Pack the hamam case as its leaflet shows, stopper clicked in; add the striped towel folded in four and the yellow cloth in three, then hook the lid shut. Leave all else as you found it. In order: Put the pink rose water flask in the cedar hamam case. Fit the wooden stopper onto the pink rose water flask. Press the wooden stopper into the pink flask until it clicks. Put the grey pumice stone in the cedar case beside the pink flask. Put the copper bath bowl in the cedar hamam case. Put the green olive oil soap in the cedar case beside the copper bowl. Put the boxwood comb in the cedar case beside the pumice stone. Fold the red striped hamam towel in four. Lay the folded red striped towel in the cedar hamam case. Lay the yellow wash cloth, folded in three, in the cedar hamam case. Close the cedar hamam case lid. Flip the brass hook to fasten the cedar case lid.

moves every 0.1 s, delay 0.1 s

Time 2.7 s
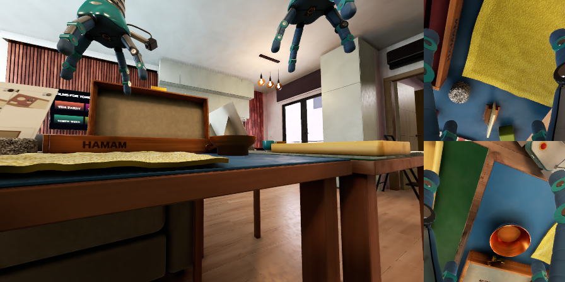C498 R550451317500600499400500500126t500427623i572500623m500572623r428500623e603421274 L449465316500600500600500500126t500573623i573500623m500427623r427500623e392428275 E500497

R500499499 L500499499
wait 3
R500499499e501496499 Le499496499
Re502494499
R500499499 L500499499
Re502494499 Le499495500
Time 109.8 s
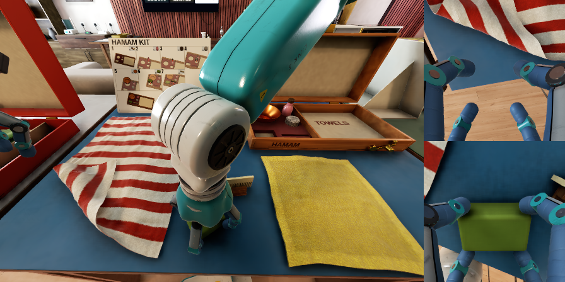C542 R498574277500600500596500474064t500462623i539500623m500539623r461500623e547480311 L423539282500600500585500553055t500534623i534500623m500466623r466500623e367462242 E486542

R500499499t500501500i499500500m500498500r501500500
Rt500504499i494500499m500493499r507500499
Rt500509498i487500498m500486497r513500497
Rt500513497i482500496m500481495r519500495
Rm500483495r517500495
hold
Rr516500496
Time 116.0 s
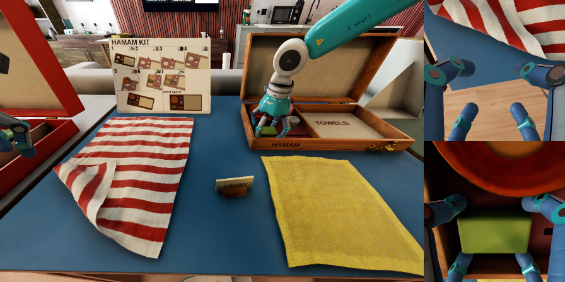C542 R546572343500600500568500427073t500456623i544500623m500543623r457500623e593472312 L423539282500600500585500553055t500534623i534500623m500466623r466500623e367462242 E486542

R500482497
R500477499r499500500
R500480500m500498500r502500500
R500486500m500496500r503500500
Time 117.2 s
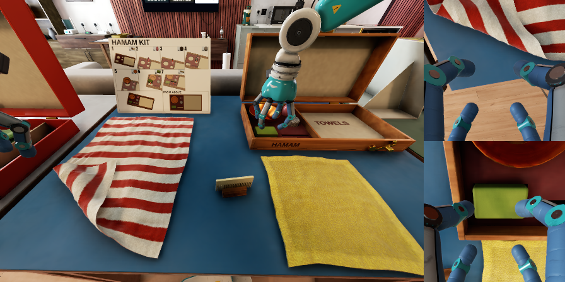C542 R542558336500600500570500428053t500467623i533500623m500533623r467500623e595462311 L423539282500600500585500553055t500534623i534500623m500466623r466500623e367462242 E486542

R471486458500496500500t500503499i496500499m500496499r504500499
R469488456500496501500t500508499i490500498m500490498r510500498e479492505
R469490456499497501500t500501500i498500500m500498500r502500500e477492505
R470492456499497500500t500504499i494500499m500493498r507500498
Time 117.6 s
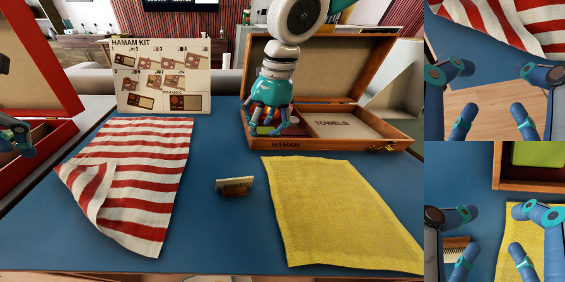C542 R529554319500600500573500432041t500472622i527500622m500527622r473500622e587459313 L423539283500600501585500553055t500534623i534500623m500466623r466500623e367463242 E486542

R471494455499496500500t500497501i504500501m500504501r496500501
R472495459500496500500i504500501
R476499464500497500500
R482501474i502500501
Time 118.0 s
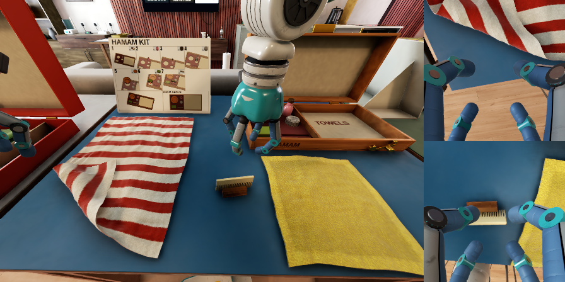C542 R517551301500600500577500436045t500470623i529500622m500529623r471500623e574459315 L423539282500600501585500553055t500534623i534500623m500466623r466500623e367462242 E486542

R490503485500499500500
R496502493
hold
hold
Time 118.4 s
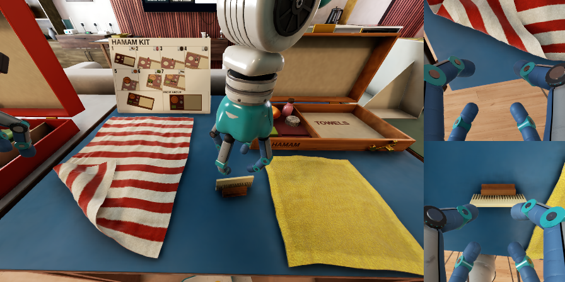C542 R513552295500600500578500437047t500470623i531500623m500530623r470500623e570460315 L423539282500600500585500553055t500534623i534500623m500466623r466500623e367462242 E486542

hold
R501503500t500505500i495500500m500496500r504500500
R502509499
R503518499t500505500i495500500m500496500r504500500
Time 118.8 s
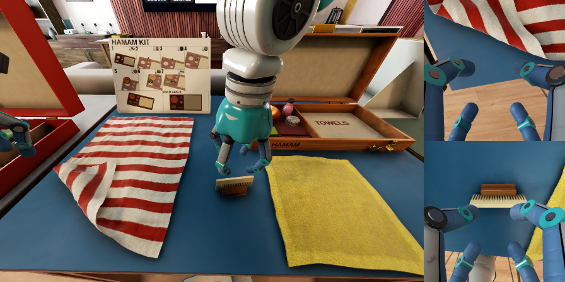C542 R513554295500600500578500437041t500473623i528500623m500528623r472500623e570462315 L423539282500600500585500553055t500534623i534500623m500466623r466500623e367462242 E486542

R504525500500501500500t500505500i495500500m500496500r504500500e499517501
R504527499t500505500i495500500m500496500r504500500e496519500
R503525499t500505500i495500500m500496500r504500500e497517500
R502519499t500505500i495500500m500496500r504500500
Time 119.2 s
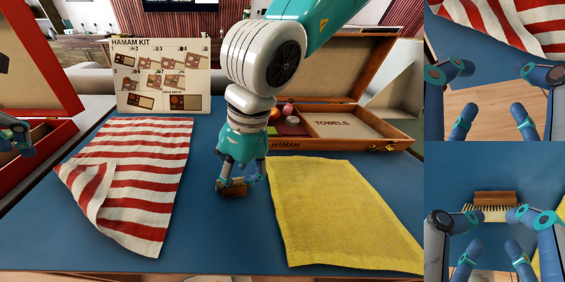C542 R515566295501600500577500436031t500479623i522500623m500524623r477500623e569470316 L423539283500600501585500553055t500534623i534500623m500466623r466500623e367462242 E486542

R500511499t500505500i495500500m500496500r504500500
R500504499t500505500i494500500m500496500r504500500
Rt500505500i494500500m500496500r504500500
Rt500505500i494500500m500495500r504500500
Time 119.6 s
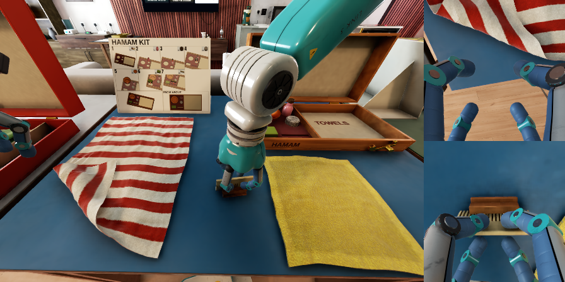C542 R515569295500600500577500436021t500485623i516500624m500519623r481500623e568472315 L423539282500600500585500553055t500534623i534500623m500466623r466500623e367462242 E486542

Rt500505500i494500500m500495500r504500500
Rt500505500i494500499m500495500r505500500
Rt500505500i494500499m500495500r505500500
Rt500505500i494500500m500495500r505500500
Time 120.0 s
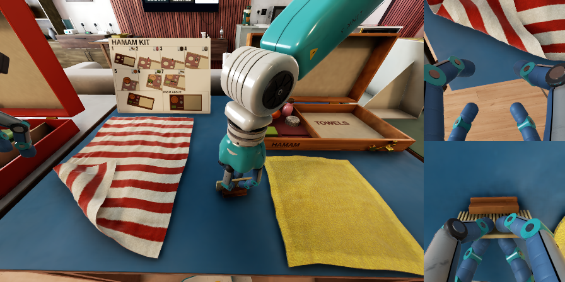C542 R515569295500600500577500436010t500491624i510500623m500514623r485500623e568472315 L423539282500600500585500553055t500534623i534500623m500466623r466500623e367462242 E486542

Rt500503498i496500498m500496498r504500498
Rt500507495i489500493m500489494r511500494
R502494501t500512492i483500488m500482489r518500489
R504488503t500513492i482500488m500481489r519500489
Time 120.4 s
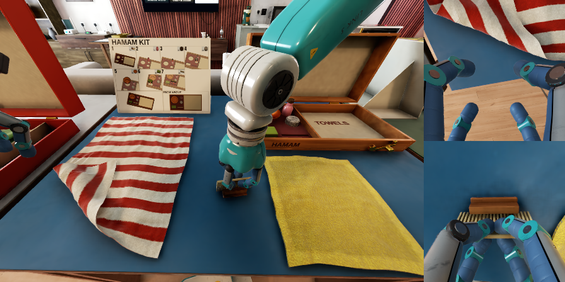C542 R515569295501600500577500436007t500492623i508500622m500512623r487500622e569472315 L423539282500600500585500553055t500534623i534500623m500466623r466500623e367462242 E486542

R511480509500501501500m500482489
R519474515r517500490
R527474522500502500500
R533477527m500483490
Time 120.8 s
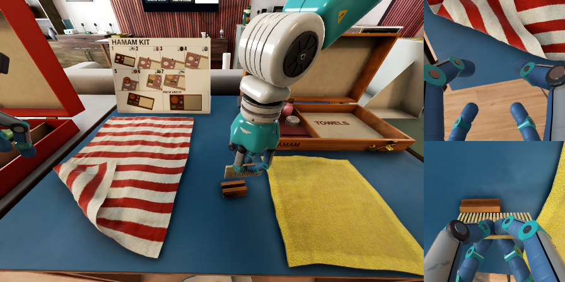C542 R523559302500600500576500435006t500492623i508500622m500512622r488500622e580463315 L423539282500600500585500553055t500534623i534500623m500466623r466500623e367462242 E486542

R537481529500502499500e539479491
R538484530500502500500e536480489
R539487531500502500500e535485487
R539489532500502500500
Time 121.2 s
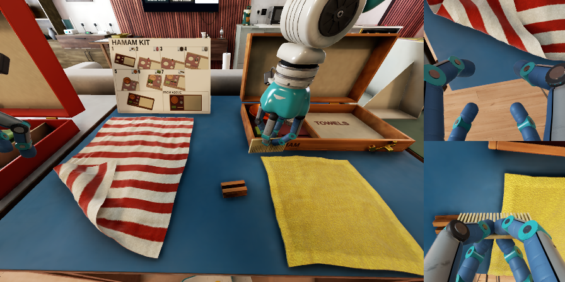C542 R539552315499600500574500433006t500492623i508500622m500512622r488500622e596455310 L423539283500600501585500553055t500534623i534500623m500466623r466500623e367462242 E486542

R540492531500502499500
R540492532501502499500
R540495531501502499500
R539497531500502500500
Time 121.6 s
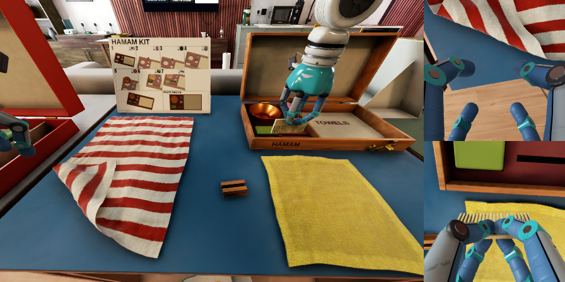C542 R556549329500600500572500430006t500492623i508500622m500512622r488500622e609453304 L423538282500600501585500553055t500534623i534500623m500466623r466500623e367462242 E486542

R535500528500502500500
R531502525501502499500
R522504517e503504499
R512506509e499501501
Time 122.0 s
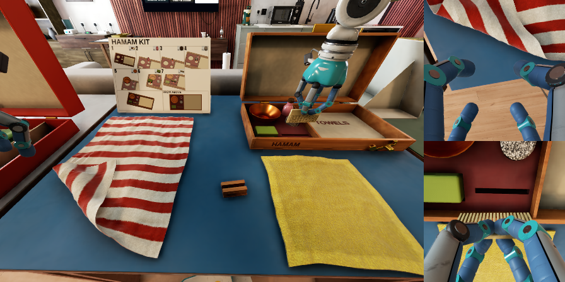C542 R569551340500600500570500429006t500492623i508500622m500512622r488500622e614454301 L423538282500600501585500553055t500534623i534500623m500466623r466500623e367462242 E486542

R505504503e499502501
hold
hold
hold
R500504499500501500500
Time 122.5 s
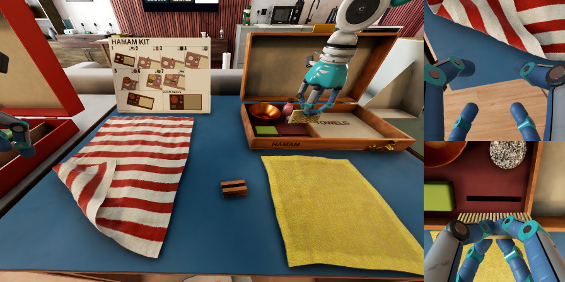C542 R571552341501600500570500429006t500492623i508500622m500512622r488500622e613455302 L423538282500600500585500553055t500534623i534500623m500466623r466500623e367462242 E486542

R499510500
R499516500500502500500
R500519500500502500500
R501519499
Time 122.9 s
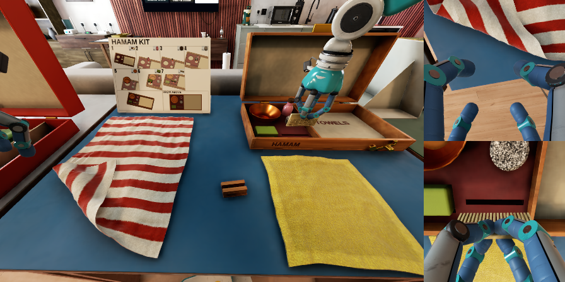C542 R570557341501600500568499427006t500492623i508500622m500512622r488500622e611459303 L423538282500600500585500553055t500534623i534500623m500466623r466500623e367462242 E486542

R500517499
R500515499
R500514499
R500511500
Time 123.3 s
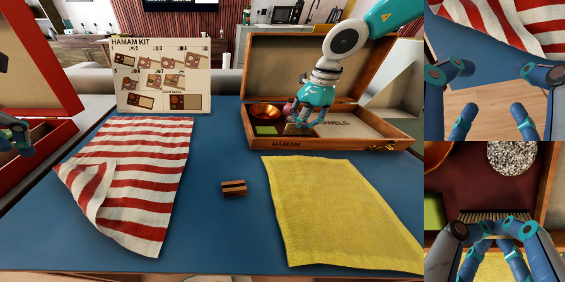C542 R570565341501600500568499427006t500492623i508500622m500512622r488500622e610464305 L423538282500600500585500553055t500534623i534500623m500466623r466500623e367462242 E486542

R500508499i483499489r516499491
R500504499
hold
hold
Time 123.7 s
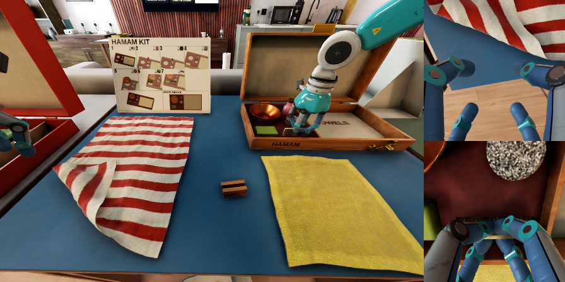C542 R570569341501600500568500427006t500493622i508500622m500512622r488500622e609465305 L423538282500600501585500553055t500534623i534500623m500466623r466500623e367462242 E486542

Rt500506497i491499495m500491496r509499496
Rt500499500i499500500m500499500r501500500
Rt500499500i501500500m500501500r499500500
Rt500498500i502500500m500502500r497500500
Rt500497499i503500499m500503499r496500499
Rt500490500i510500500m500508500r492500500
